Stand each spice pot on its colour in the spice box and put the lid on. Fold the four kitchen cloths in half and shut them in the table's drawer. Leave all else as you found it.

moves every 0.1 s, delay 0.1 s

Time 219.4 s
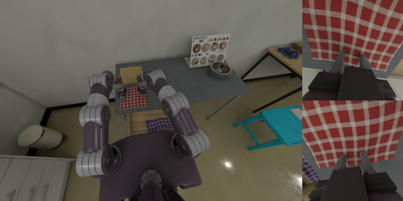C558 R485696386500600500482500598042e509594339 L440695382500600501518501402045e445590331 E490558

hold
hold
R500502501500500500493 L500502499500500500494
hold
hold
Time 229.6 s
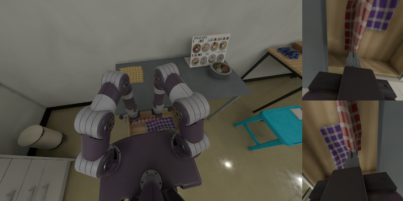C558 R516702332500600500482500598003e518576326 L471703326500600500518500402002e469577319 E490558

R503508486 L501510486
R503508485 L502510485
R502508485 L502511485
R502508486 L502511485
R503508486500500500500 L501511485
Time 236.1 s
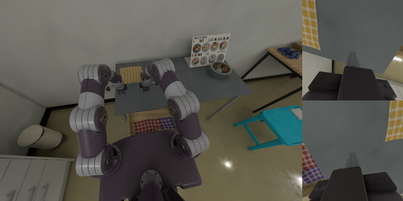C558 R488680392490597523484475595000e515576333 L442679386497597525518525405000e447574324 E490558

R485507549516500507500 L485508549517500502500
R486507549516500507500 L485508549517500502500
R485507548516500506500 L485507549517500503500
R486506547515500506500 L485506548517500503500
R487506542514500506500 L487506543515500502500
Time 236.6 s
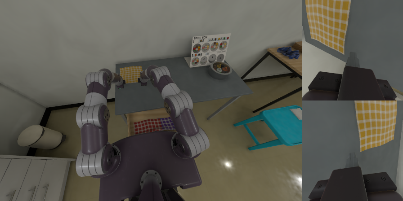C558 R480685418480586547487450586000e514593340 L433684412493586551516551416000e443590330 E490558

R490504536513500505500 L489505536513500501500
R492503527510500504500 L492503528511500501500
R494501519507500503500 L495502519508500501500
R498500509504500502500 L498500509505500501500
R500499502 L500499502
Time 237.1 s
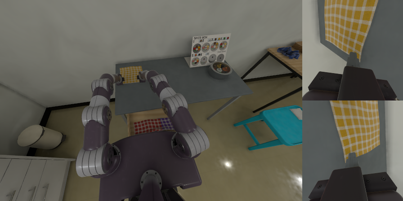C558 R476686431475577558491438578000e514606342 L429686425492577563515564424000e442602332 E490558

hold
R500500498501500500500 L501499499
hold
hold
R501501500 L501502500
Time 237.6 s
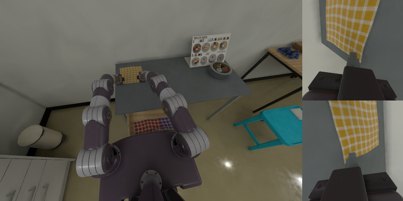C558 R476687431475577559491437577000e514606342 L429686426492577564515564425000e442602332 E490558

R501505500 L501505500
R501509501 L500509501
R500511502 L500511502
R500512502 L500512502
R501511501 L500510502
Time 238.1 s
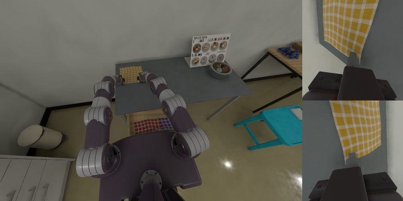C558 R476692433475577559491438578000e514613343 L429691427492577564515564425000e442609333 E490558

R501507500 L500507501
R501505500 L501504500
L501502499
hold
hold
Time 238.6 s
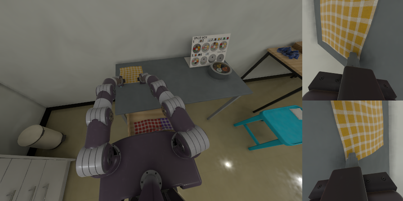C558 R476694434475577559491437577000e514617343 L429693428491576564515565425000e442612333 E490558

hold
R501502495499500500500 L501502495498500499500
R502502490497500499500 L502502490497500499500
R503502482495500498500 L504502483495500499500
R505502476494500498500 L505502476494500499500
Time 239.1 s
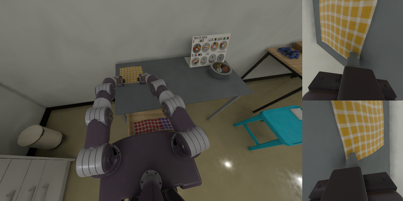C558 R476694431476578557490439579000e514612342 L429693425492578562515562423000e442608332 E490558

R505502473493500498500 L505502473493500499500
R505502474492500498500 L505502474492500499500
R505502474492500497500 L505502474492500499500
R505502474492500497500 L505502474492500499500
R505502473493500497500 L505502473492500499500
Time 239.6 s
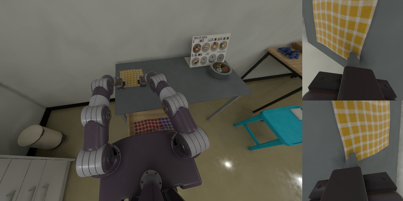C558 R479694419479585548488449585000e513602341 L431693413493585553516553417000e442598331 E490558

R505502473493500498500 L505502473492500499500
R505502473492500497500 L506502473492500498500
R505502474492500497500 L506502474492500498500
R505502474492500497500 L505502474492500499500
R505502474492500498500 L505503473492500499500
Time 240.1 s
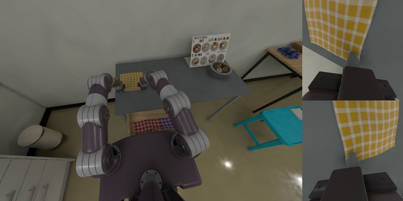C558 R481695407482591538486459590000e512594339 L434694401495590543516543411000e443591330 E490558

R505502474493500498500 L505502473492500499500
R505502473493500497500 L505502472491500499500
R505502473492500497500 L506503472491500499500
R505502473492500497500 L505502473492500499500
R505502473493500497500 L505502473492500499500
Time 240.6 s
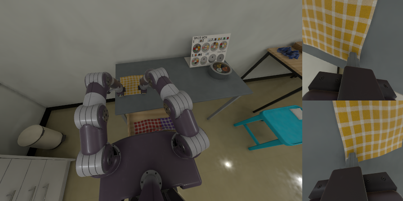C558 R483695395486595528484470594000e512589337 L436694389496595531517531407000e443586328 E490558

R505502473493500497500 L505502473492499499500
R506502474492500497500 L505502472492500499500
R506502474492500497500 L505502472492500499500
R505502473493500497500 L505502473492500499500
R505502472493500497500 L505502473492500499500
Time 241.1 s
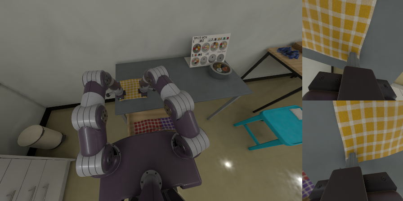C558 R485695382491598517483481597000e511584334 L438694377497598519517520403000e444581326 E490558

R505502473493500497500 L505502473492500499500
R505502473493500497500 L505502473492499499500
R506502473493500497500 L505502473492499499500
R506502474493500496500 L505502473492500499500
R505502476493500497500 L505502475493500499500
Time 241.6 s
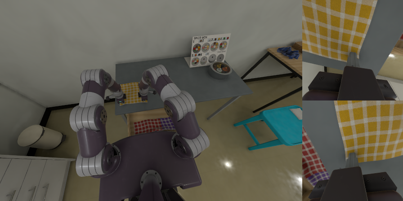C558 R488695370496600507482493598000e509581332 L440695365499600507518508402000e445578324 E490558

R504502478494500497500 L504502478494500499500
R503502483495500498500 L503502482495500499500
R503501487 L502502486496500500500
R502501491498500499500 L502502491497500500500
hold
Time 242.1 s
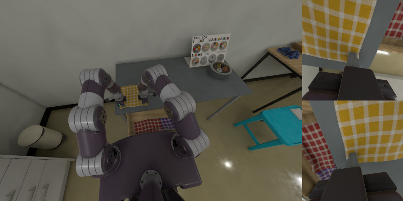C558 R489696364499600501482499598000e508580330 L442695358500600501518501402000e445577324 E490558

L501502495
hold
L501501496
R501497497 L501497496
R501492498499500500510 L501492497499500500510
R500487502500500500507 L500487502500500500507
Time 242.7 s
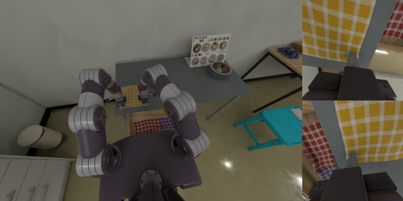C558 R489694363500600500482500598000e509579330 L442694357500600500518500402010e445576323 E490558

R500485506500500500518 L500485507500500500508
R499488512 L500489514
R498493519500500500515 L499494521500500500523
R498498522 L499498524
R497498523500500500514 L499498524501500500514
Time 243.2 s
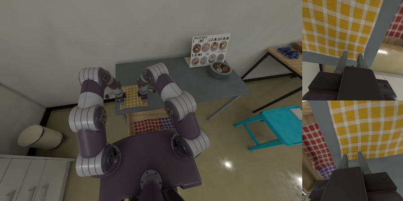C558 R488690371500600500482500598032e510579332 L441689366500600500518500402032e445577324 E490558

R497498523 L499498523
R497497523 L498497523
R498498522 L498498524
R498499522 L499499524
R498503519 L499502521
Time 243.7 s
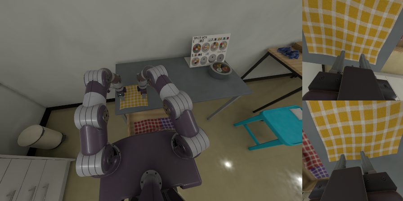C558 R486689383500600499482501598046e510587337 L440689379500600500518500402046e445584328 E490558

R498507514501500501503 L499506515501500500503
R499511507 L500511508
R500513502 L500514503
R501512499 L500512500
R501509499 L500509499
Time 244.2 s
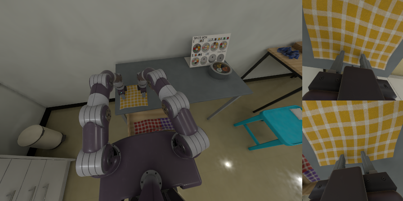C558 R486695387500600500482500598049e510594339 L440694383500600501518501402049e445592331 E490558

hold
R500502499 L501502499500500500497
R500502499500500500497 L501503499500500500500
hold
hold
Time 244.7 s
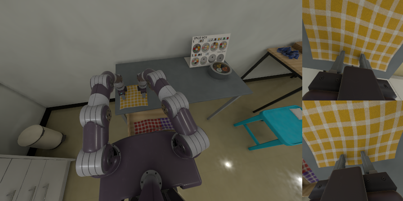C558 R486696388500600500482500598046e510595340 L440695384500600501518501402046e445593331 E490558

hold
hold
R500502500500500500494 L501503499500500500493
hold
hold
L501503499500500500504
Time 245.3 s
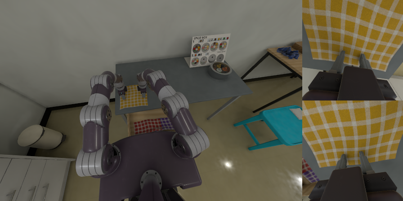C558 R486696388500600499482501598041e510596340 L440695384500600501518501402047e445593332 E490558

hold
hold
hold
hold
R500502500501500501494 L500503499500500500493
hold
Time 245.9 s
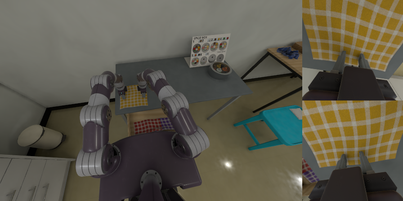C558 R486696388500600499482501598041e510595340 L440695384500600501518501402040e445593332 E490558

hold
hold
R500502501500500500493 L501503499500500500493
hold
hold
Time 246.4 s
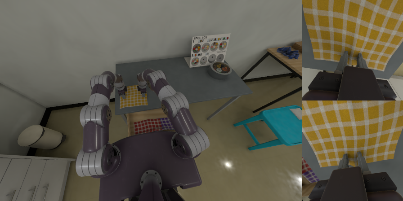C558 R486696388500600499482501598029e510596340 L440695384499600501518501402030e445593332 E490558

hold
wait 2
R500500500500500500503 L500500500
hold
L500500500500500500503
hold
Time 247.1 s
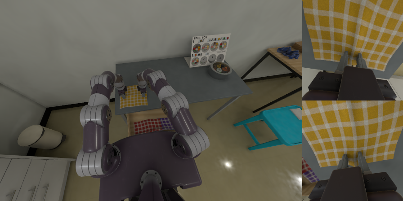C558 R486696388500600499482501598032e510595339 L440695384500600501518501402028e445593331 E490558

hold
hold
R501501499 L501501498
R501502499500500500491 L501502499500500500491
R501503499 L501503499
hold
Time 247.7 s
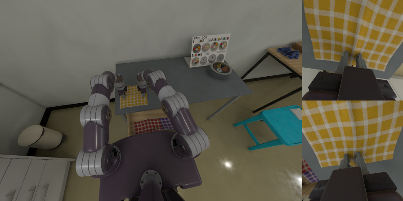C558 R486696388500600499482501598024e510596340 L440695384499600501518501402024e445593331 E490558

hold
R500503499500500500496 L500503498500500500496
hold
R500503499500500501490 L500503499500500500491
R501503499500500501490
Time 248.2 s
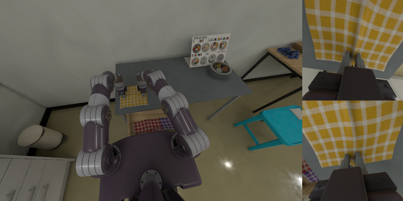C558 R485696388500600499482501598013e510596340 L440695384499600501518501402013e445593332 E490558

R501503499500500500496 L500503499500500500496
hold
R501503499500500500494 L500503499500500500497
R501503499500500500494
hold
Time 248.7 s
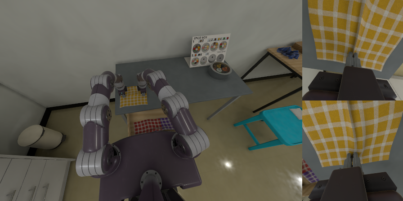C558 R485696388500600500482500598008e510596340 L440695384500600501518501402003e445593332 E490558

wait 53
R501497498 L500497498
R501491498 L501491496
R502481497500500500500 L501481494500500500495
R503474496 L502473492
R503469494501500500500 L502470491499500500500
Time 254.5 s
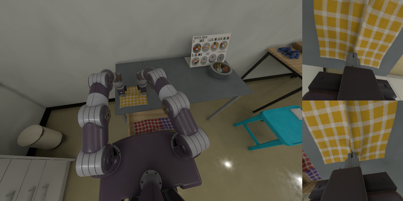C558 R486689386500600500482500598003e511589337 L440688382500600501518501402002e445586329 E490558

R503469493 L503469490
R504470491500500500500 L504470489
R506470489 L505470487
R507471487 L506470486
R507472486 L507470486
